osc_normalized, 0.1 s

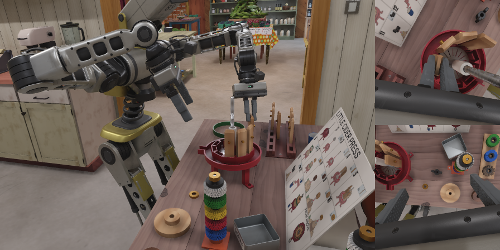R 426 -296 1126, 37 20 -91, 48 -87 0, 110. L 491 15 984, 23 -36 -91, -84 -54 0, 11. Base. Camera 802 -896 1394, -49 77 -41, 86 51 -6

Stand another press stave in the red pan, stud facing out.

[0.000, 0.000, 0.000, 0.000, 0.000, 0.000, -1.00, 0.001, -0.001, -0.033, 0.000, 0.000, 0.000, 0.85, 0.000, 0.000, 0.000]
